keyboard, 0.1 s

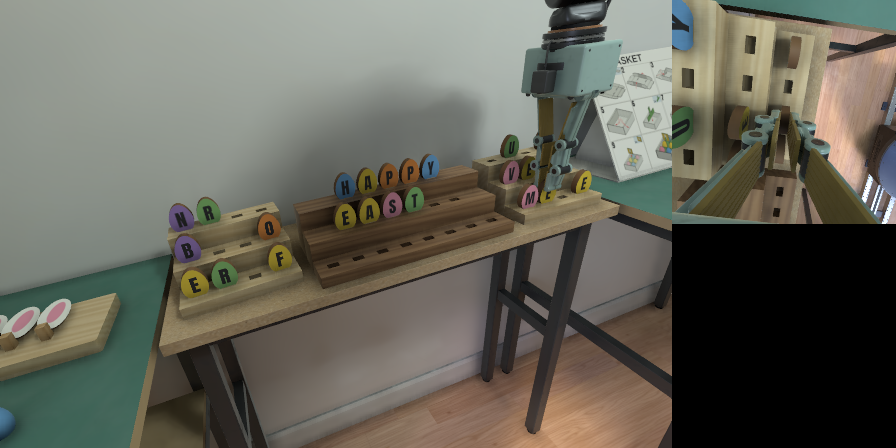R 402 269 652, 0 100 0, 32 0 -95, 11. Base. Camera 1144, -5 44 89, 99 11 0

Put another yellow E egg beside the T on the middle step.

> r3 x11
